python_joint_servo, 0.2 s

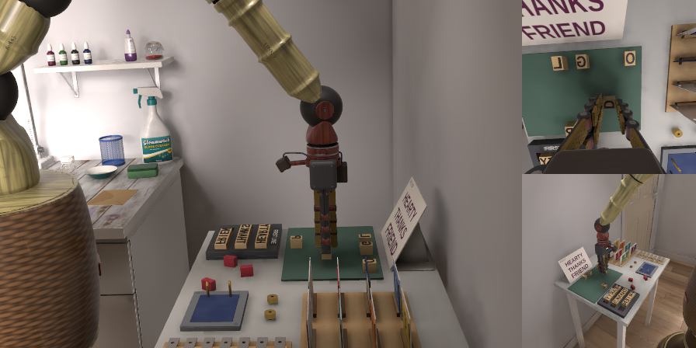R joints 12 36 29 79 0 36 11, 652 -136 55, 0 0 -100, -40 -92 0, 26. Torso joints 238. Base. Camera 178 -1300 550, 27 92 -27, 95 -30 -6
arm.servo_j([0.216, 0.635, 0.502, 1.374, 0.002, 0.624, 0.196])
arm.gripper.move(0.026)
torso.move(0.238)
base.move(0.000, 0.000, 0.000)

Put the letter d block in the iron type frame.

arm.servo_j([0.204, 0.589, 0.500, 1.405, 0.002, 0.642, 0.138])
arm.gripper.move(0.024)
